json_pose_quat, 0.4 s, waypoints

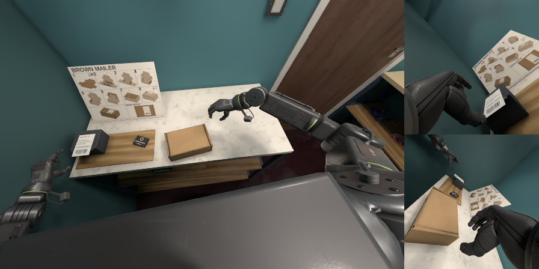R 484 -152 167, 9 22 -97, 38 89 24, 36, tips 12 15 104, 18 63 105, 3 64 105, -11 64 102, -23 66 92. L 403 493 151, 70 3 -71, -72 -1 -70, 40, tips 12 -5 104, 12 -78 105, 5 -37 62, -8 -34 56, -18 -33 50. Base. Camera 118 -12 670, 50 -10 -86, -19 -98 0
{"right": {"position": [0.484, -0.152, 0.167], "rotation": [0.024, 0.199, 0.972, 0.119], "gripper": 0.036, "thumb": [0.012, 0.015, 0.104], "index": [0.018, 0.063, 0.105], "middle": [0.003, 0.064, 0.105], "ring": [-0.011, 0.064, 0.102], "little": [-0.023, 0.066, 0.092]}, "left": {"position": [0.403, 0.493, 0.151], "rotation": [0.276, -0.662, 0.647, -0.257], "gripper": 0.040, "thumb": [0.012, -0.005, 0.104], "index": [0.012, -0.078, 0.105], "middle": [0.005, -0.037, 0.062], "ring": [-0.008, -0.034, 0.056], "little": [-0.018, -0.033, 0.050]}, "base": [0.000, 0.000, 0.000]}

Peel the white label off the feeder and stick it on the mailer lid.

{"right": {"position": [0.484, -0.152, 0.166], "gripper": 0.037, "middle": [0.003, 0.064, 0.106]}, "left": {"position": [0.419, 0.493, 0.094], "rotation": [0.372, -0.610, 0.617, -0.331], "gripper": 0.022, "thumb": [0.012, -0.015, 0.104], "index": [0.012, -0.063, 0.105], "middle": [0.005, -0.037, 0.063], "ring": [-0.008, -0.033, 0.056]}, "base": [0.000, 0.000, -0.001]}
